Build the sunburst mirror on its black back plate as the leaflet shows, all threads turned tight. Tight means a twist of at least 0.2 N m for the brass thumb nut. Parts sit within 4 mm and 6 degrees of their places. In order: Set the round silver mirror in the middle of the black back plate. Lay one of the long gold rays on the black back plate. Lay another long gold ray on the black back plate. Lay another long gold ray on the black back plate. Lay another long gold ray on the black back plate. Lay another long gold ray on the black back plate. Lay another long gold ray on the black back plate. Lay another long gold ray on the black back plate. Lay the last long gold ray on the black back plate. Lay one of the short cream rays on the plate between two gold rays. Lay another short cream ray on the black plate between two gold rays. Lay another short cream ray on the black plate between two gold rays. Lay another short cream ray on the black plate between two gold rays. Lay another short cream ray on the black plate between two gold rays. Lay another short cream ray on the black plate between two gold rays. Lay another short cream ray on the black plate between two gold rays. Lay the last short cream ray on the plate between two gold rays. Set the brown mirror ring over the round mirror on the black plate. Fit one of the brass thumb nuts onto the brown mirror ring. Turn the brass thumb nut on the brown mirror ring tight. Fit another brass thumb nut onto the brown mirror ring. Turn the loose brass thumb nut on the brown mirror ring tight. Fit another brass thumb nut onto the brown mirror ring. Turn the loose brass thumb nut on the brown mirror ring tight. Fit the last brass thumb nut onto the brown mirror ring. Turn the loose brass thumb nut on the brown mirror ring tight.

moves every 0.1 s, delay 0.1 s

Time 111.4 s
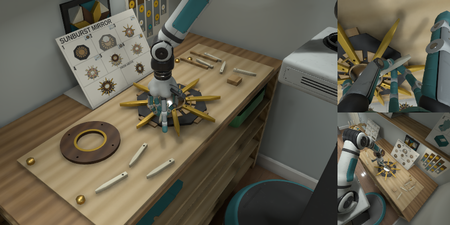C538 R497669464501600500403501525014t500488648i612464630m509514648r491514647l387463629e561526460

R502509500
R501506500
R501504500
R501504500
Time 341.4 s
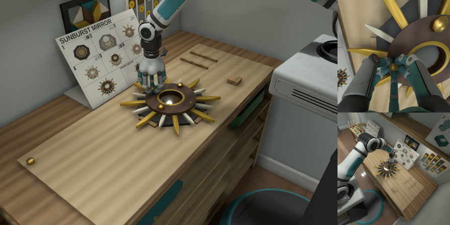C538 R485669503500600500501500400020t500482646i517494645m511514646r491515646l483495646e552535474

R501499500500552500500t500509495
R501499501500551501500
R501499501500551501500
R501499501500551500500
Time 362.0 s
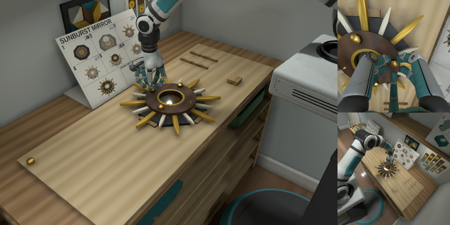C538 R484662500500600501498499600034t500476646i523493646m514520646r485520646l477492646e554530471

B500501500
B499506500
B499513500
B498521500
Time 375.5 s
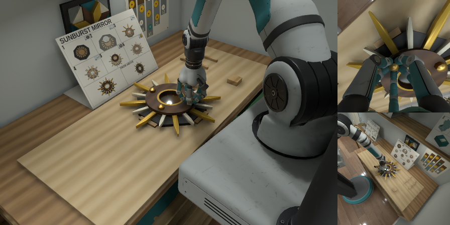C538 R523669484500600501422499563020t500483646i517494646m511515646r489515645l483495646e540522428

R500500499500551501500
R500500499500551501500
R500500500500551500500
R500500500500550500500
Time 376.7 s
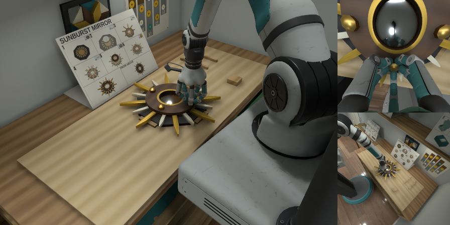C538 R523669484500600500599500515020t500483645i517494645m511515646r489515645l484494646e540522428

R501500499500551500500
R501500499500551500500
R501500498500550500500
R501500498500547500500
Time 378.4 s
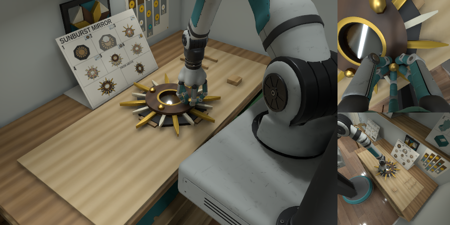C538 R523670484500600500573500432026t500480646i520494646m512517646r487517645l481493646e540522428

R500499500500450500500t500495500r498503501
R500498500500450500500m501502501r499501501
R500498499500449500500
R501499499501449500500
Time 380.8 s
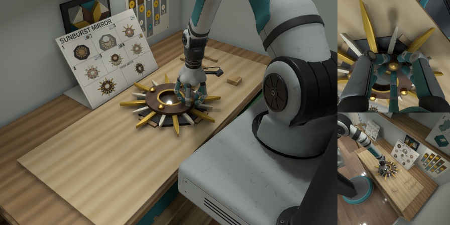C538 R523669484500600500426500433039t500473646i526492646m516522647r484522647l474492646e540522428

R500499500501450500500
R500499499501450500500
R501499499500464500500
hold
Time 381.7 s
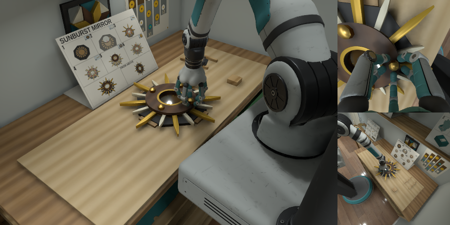C538 R523669484500600500507500400039t500473646i526492646m516522647r484522647l474492646e540522428

Rr503496500
R501499499500501500500t500504500i496501500m497496500r503496500l504501500
R501499499500502500500t500504500i496501500m497496500r503496500l504501500
R501499499500502500500t500504501m497496500r503496500l504502501
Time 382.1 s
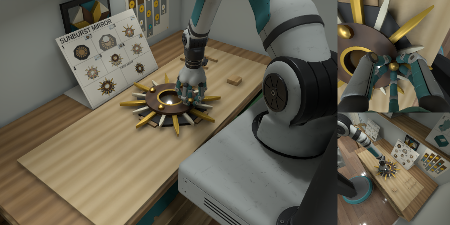C538 R523669484500600500506500400029t500477646i522493646m513518647r487518647l478493646e540522428

R500499499500507500500t500504500i496501500m497496500r503496500l504502500
R500499500500514500500t500499500i496501500m500500499r503495500l505502500
R500500500500526500500t500502499i499501500m498497499r501497499l503501499
R501500500500538500500t500506497i494503496m494492495r504493495l508502496
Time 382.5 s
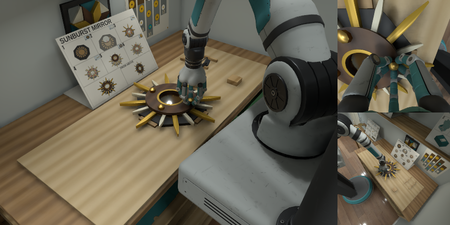C538 R523669484500600500494500400023t500480647i519493647m511515648r490515648l481494647e540522428

R501500499500545500500t500511495i488505492m491488492r508488491l513503492
R501500499500549500500t500512494i486505491m490486490r509486490l515504491
R501499499500551500500m491486491
R501499499500552500500i487505493
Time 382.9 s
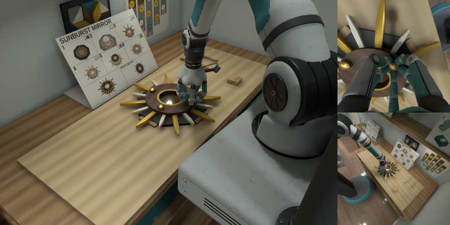C538 R523669484500600500435500424020t500481646i517494646m510514646r491514646l483495646e540522428

R501499499500552500500
R501499499500551500500
R501499499500551500500
R501499499500551500500
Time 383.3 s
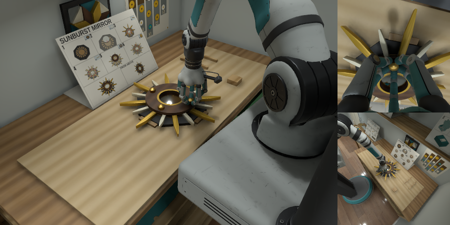C538 R523669484500600501400500493020t500481646i517494646m510514646r491514646l483495646e540522428

R501499499500551500500
R501499499500551501500
R501499498500551501500
R500499498500552500500
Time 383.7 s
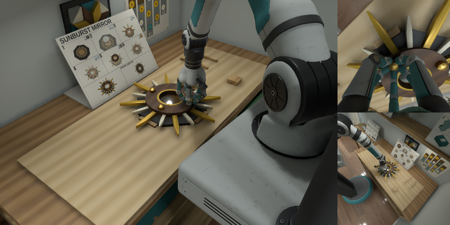C538 R523669484500600501424499565019t500481646i517494646m510514646r491514646l483495646e540522428

R500499498500552500500
R500499499500551501500
R500499499500551501500
R500499499500551500500
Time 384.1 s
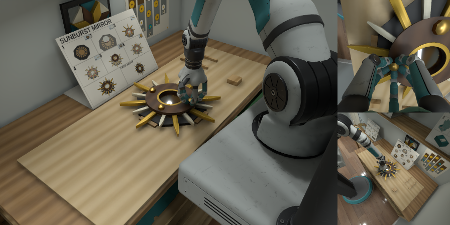C538 R523669484500600501492499600019t500481646i517494646m510514646r491514646l483495646e540522428

R500499499500551500500
R500499499500551501500
R500499499500552501500
R500499499500552500500t500510495m493486492r508486491
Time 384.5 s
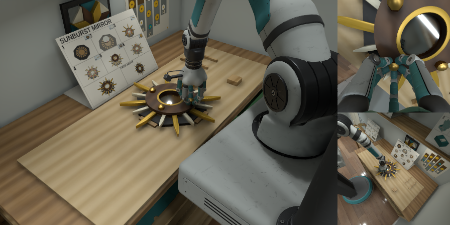C538 R523670484500600500565500576020t500481646i517494646m510514646r491514646l483495646e540522428

R500499499500551500500
R499499499500551500500
R500499500500551500500
R500499500500551500500
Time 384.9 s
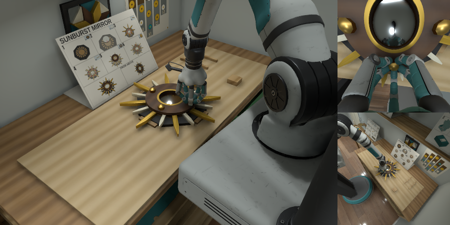C538 R523670484500600500600500508020t500481646i518494646m510514646r491514646l483495646e540523428

R500499500501551500500
R500499500501552500500i487506492l513503493
R500499500500552501500
R500499500500541501500
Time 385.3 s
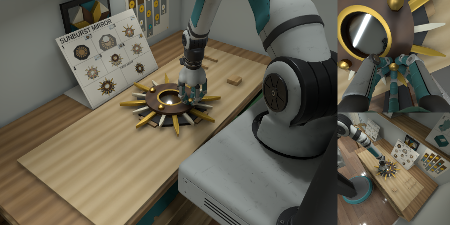C538 R523670483500600500576500435020t500481646i518494646m510514646r491514646l483495646e540522428

R500499500500521500500
hold
hold
Rt500508496i489505494m494489494r506489494l510503495
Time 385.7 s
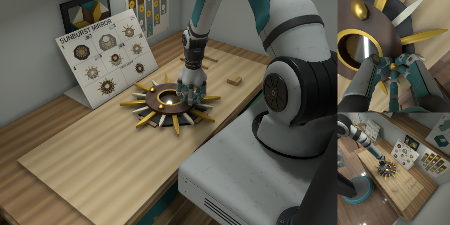C538 R523670483500600500546500411020t500481646i518494646m510514646r491514646l483495646e540523429

R501499500501498500500t500503499i496502498m498496498r502496498l504501498
R501499500501497500500t500499500i501500500m501500500r500501500l499500500
R500499500500494500500m501500500
R500499500500487500500t500499500m501500500r500500499
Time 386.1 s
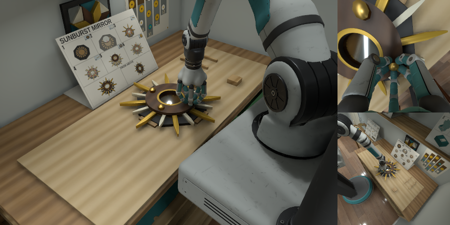C538 R523669484500600501549501413023t500480647i519494646m511516647r490515647l482494647e540522428

R501500500500479500500i500499499m501500499r500500499l500500499
R501499499500468500500t500497499i502499499m502501499r499502499l498499499
R501499499500459500500t500494500i506498500m505505499r496506500l493498500
R501499499500453500500t500494500i507498501r494508500l491498500
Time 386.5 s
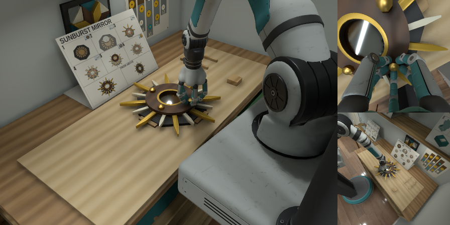C538 R523669484500600500579500439027t500478646i520494645m512517646r488517646l481493646e540523428

R501499499500450500500i505498501r496505500l494498500
R500499499500449500500r498502500l498499500
R500499499500449500500
R500499499500450500500
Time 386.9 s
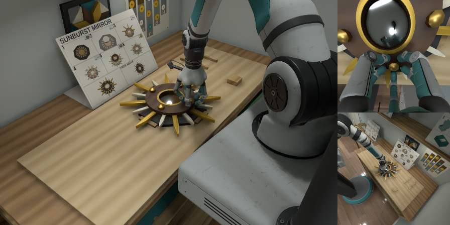C538 R523669484500600500600500510039t500473646i526491646m516522646r484522646l474491646e540522428

R501499499500450500500
R501499499500449500500
R501499499500449500500
R500499500500449500500
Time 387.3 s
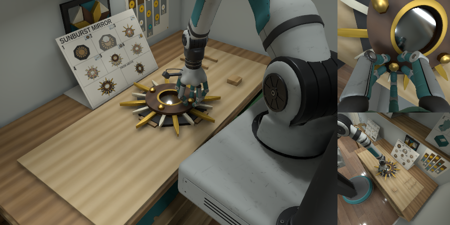C538 R523669484500600500564500577039t500473646i526491646m516522646r484522646l474491646e540522428

R500499500500449500500
R500499499500450500500
R501499499500450500500
R501499499500449500500
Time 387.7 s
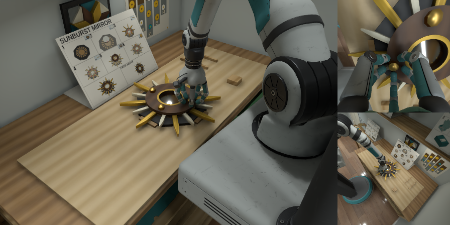C538 R523669484500600500493500600039t500473646i526491646m516522646r484522646l474491646e540522428

R501499499500449500500
R500499499500449500500
R500499499501449500500
R500499499501449500500
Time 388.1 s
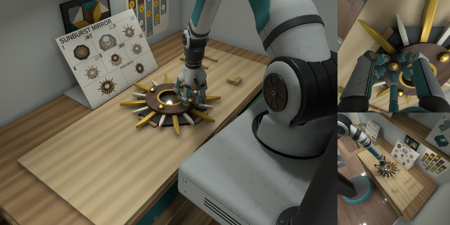C538 R523669484500600500425500566039t500473646i526491646m516522646r484522646l474491646e540522428

R501499499500450500500
R501499500500450500500
R501499500500449500500
R500499499501449499500
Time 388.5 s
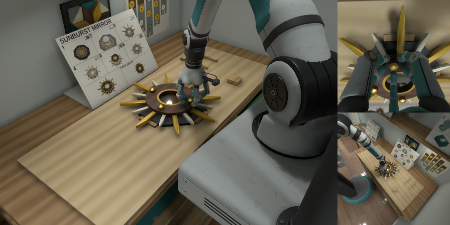C538 R523669484499600500400499494039t500473646i526491646m516522646r484522646l474491646e540522428

R500499499501449499500
R500499499500449500500
R501499499500450500500
R501499499500450500500
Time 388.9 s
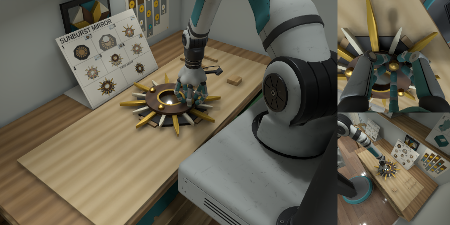C538 R523669484500600500433500426039t500473646i526491646m516522646r484522646l474491646e540522428

R500498499500449500500
R500499499500450500500
R501499499500465500500
R501499499500485500500
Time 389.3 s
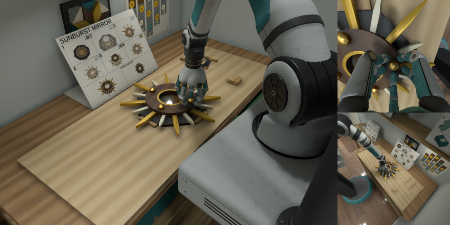C538 R523669484500600500494500400039t500473646i526491646m516522646r484522646l474491646e540522428

hold
hold
Rt500502500i498501500m499499500r501499500
R500499500501501500500t500504500i496502500m497497500r503496500l503501500
hold
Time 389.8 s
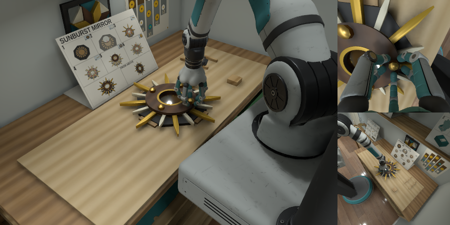C538 R523669484500600500507500400037t500474646i525492646m516521646r484522646l474491646e540522428

R500499499500501500500t500504500i496501500m497497500r503496500l503501500
R501499499500502500500t500504500i495501500m498497500r503496500l504501500
R501499499500504500500t500504500m498496500r503496500
R501499499500509500500t500504500i495502500m498496500r503496500l504501500
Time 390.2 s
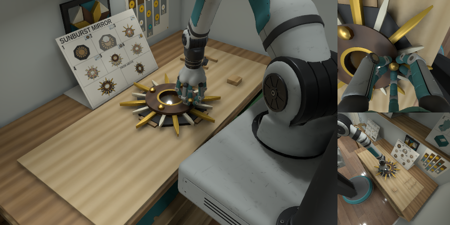C538 R523669484500600501505501400028t500479646i521493647m513518646r487518647l478492646e540522428

R500500499500517500500t500504500i495502500m497496500r503496500l504502500
R500500499500529500500t500499500i499500500m497496500r500500499
R500500499500540501500i500500499m500501500r499500499l504502500
R500500499500547501500t500505498i493503497m496496497r504494497l504501498
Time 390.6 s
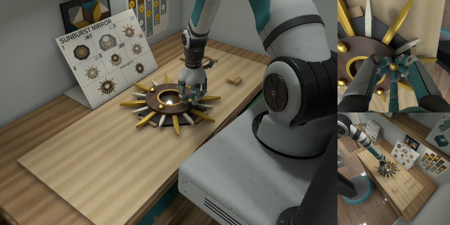C538 R523669484500600500470500405023t500480647i518493648m512515647r489516647l481494647e540522428

R500500500500550500500t500510496i487505493m492491493r508488494l510503494
R501500500500551500500t500513494i483506491m490487491r510485491l514504491
R501499499500552500500
R501499499500552500500l512503493
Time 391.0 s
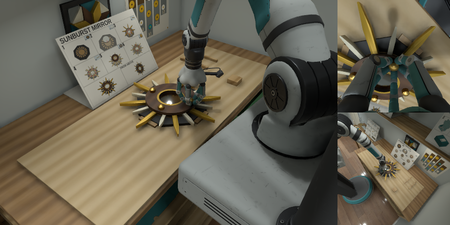C538 R523670484500600501418500443021t500482647i517494647m511515646r490515646l483495646e540522428

R500499499500551500500
R500499499500551501500
R500499499500551501500
R500499499500551500500
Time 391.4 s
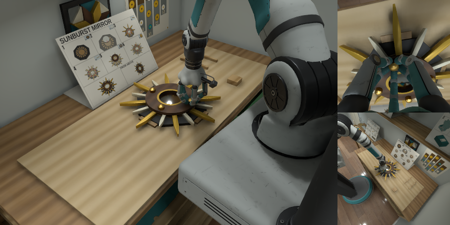C538 R523670484500600500402500518020t500482647i516494647m511514646r490515646l483495645e540522428

R500499499500551500500
R500499499500552501500
R501499499500552501500m492487492
R500499499500551500500
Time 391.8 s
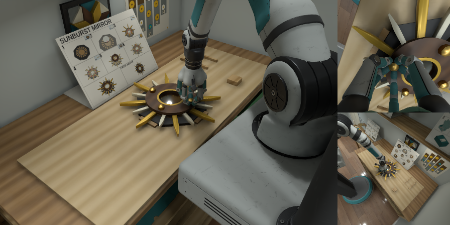C538 R523670484500600500452500588020t500482647i516494647m511514646r490515646l483495646e540523429

R500499499500551500500
R500499499500551500500
R500499499500551500500
R500499499500551500500
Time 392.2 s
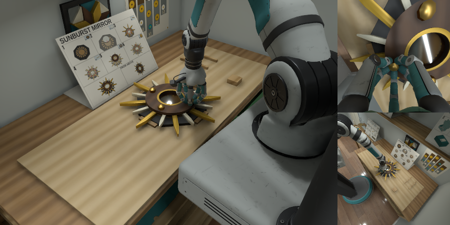C538 R523670484500600500518500598020t500482647i516494647m511514646r490515646l483495645e540523429

R500499499501552501500t500512494m493487493r509485491l512502494
R500499499501552501500
R500499499500551500500
R500499500500551500500
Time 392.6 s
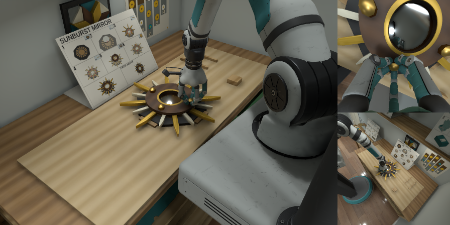C538 R523670484500600501587500549020t500482647i516494647m511514646r490515647l483495646e540522428

R500499500500551500500
R500499499500551500500
R500499499500551500500
R500499500500552500500
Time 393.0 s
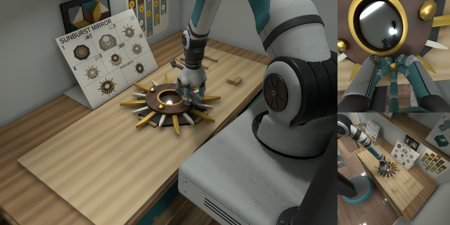C538 R523670484500600500596500473020t500482647i516494647m511514646r490515647l483495646e540523429

R500499500500552500500
R500499499501550500500i485507491r509484490l511501494
R500499499501535500500
R500499500500515501500
